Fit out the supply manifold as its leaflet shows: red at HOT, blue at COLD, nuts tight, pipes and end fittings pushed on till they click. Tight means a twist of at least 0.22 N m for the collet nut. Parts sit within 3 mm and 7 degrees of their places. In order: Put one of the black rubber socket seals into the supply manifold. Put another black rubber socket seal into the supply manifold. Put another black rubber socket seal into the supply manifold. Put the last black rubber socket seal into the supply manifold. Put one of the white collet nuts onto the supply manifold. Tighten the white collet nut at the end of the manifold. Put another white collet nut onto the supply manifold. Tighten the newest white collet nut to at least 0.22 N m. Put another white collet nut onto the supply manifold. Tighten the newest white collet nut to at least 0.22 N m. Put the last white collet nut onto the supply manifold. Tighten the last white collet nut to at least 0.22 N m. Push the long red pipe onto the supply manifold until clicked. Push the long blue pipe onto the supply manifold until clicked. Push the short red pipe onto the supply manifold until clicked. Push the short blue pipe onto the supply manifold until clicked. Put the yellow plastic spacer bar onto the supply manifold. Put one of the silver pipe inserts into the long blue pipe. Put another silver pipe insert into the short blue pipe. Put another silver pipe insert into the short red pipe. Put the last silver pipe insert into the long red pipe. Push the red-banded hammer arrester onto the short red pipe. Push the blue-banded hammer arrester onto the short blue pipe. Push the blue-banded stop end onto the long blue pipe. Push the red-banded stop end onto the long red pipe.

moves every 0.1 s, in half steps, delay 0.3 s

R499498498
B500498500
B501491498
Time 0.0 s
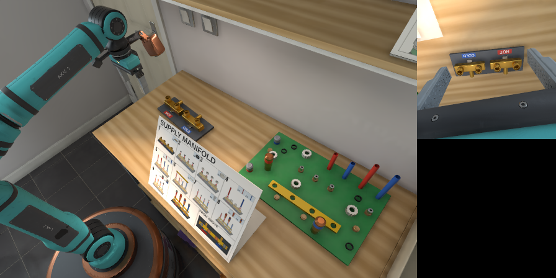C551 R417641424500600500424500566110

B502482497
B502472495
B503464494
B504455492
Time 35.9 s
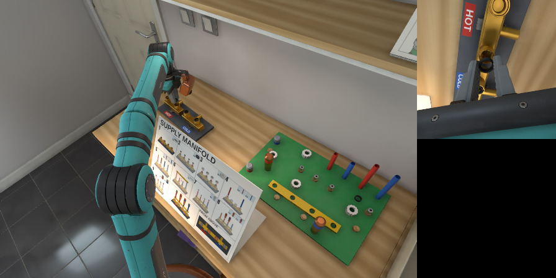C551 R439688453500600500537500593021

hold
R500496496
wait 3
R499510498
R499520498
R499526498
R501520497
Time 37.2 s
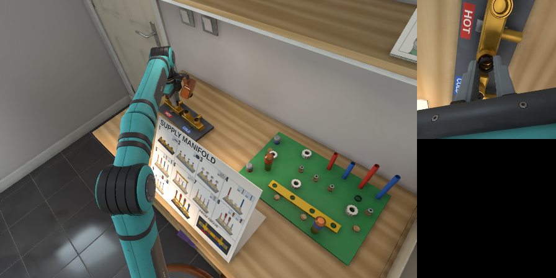C551 R439693453500600500537500593021

hold
R499498496
R499500496
R499504496
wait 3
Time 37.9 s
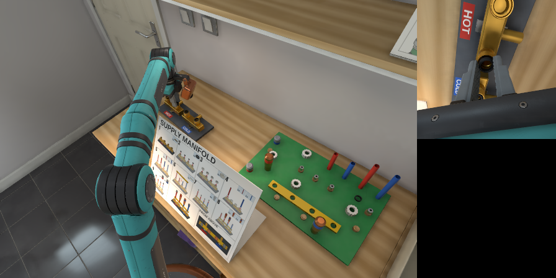C551 R439693453500600500537500593021

R499498498500500500510
hold
hold
hold
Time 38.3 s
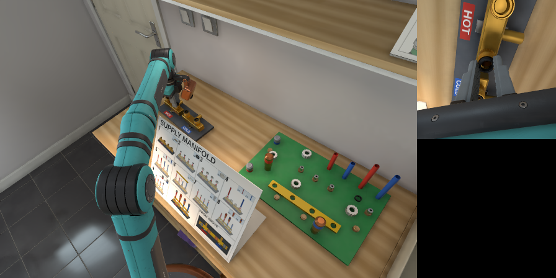C551 R439694453500600500537500593021

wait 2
R501488497
R501482497502500499483
R500482496
R499488496
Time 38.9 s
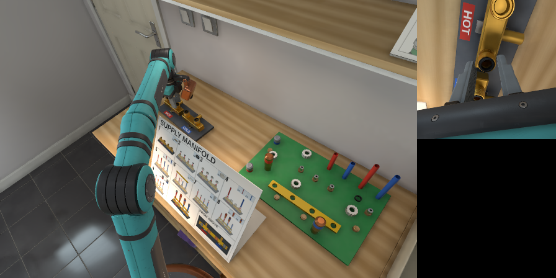C551 R439694453500600500537500593031

hold
hold
R499500498
R501504497
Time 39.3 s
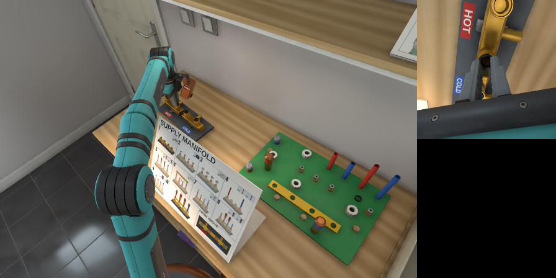C551 R439692453500600500537499593014

R501506497
R501506497
R499504496
R499506498
hold
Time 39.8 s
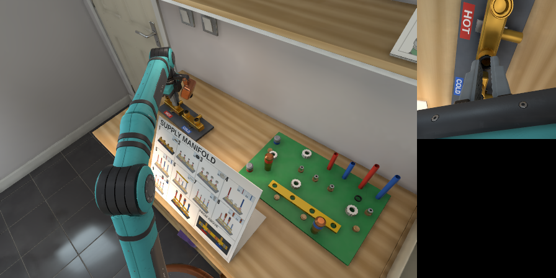C551 R439693453500600500537500593014

R499500498
R499494498
R499488498500500500516
R501486497
